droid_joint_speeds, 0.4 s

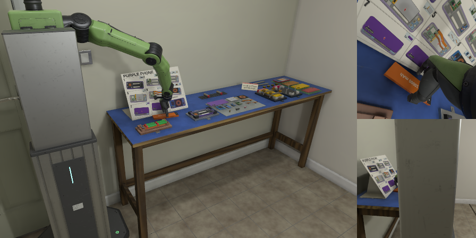R joints -50 62 64 12 65, 168 -631 30, -6 -13 -99, 99 -16 -3, 43, tips 15 7 124, 15 86 126, 7 44 74, -10 40 66. Torso joints 860. Base. Camera -1207 24 722, 79 -43 -44, -48 -88 1

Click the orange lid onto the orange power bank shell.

[0.13, -0.13, -0.06, -0.04, -0.19, 0.65, 0.000, 0.017, -0.001, 0.000, -0.013, 0.000, 0.000, 0.000, 0.000, 0.000, 0.000, 0.000, 0.000, 0.000, 0.000, 0.000]
